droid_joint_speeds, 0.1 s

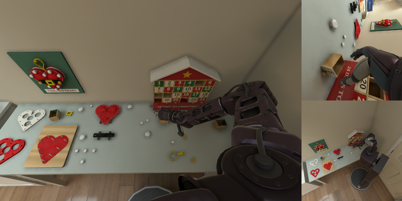R joints 58 60 -117 95 -40 -32 73, 463 -289 858, 52 -38 -76, 58 81 0, 70, tips 12 -2 104, 20 80 105, 5 81 105, -8 34 55, -18 33 50. Torso joints 807. Base. Head -26 52. Camera 118 -36 1522, 56 -27 -79, -44 -90 0

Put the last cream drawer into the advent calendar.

[-0.16, -0.09, 0.08, -0.18, -0.18, 0.01, 0.16, 0.13, 0.000, 0.000, 0.000, 0.000, 0.000, 0.000, 0.000, 0.000, 0.000, 0.000, 0.000, 0.000, 0.000, 0.000, 0.000, -0.001, 0.000, 0.000, 0.00, 0.00, 0.00]
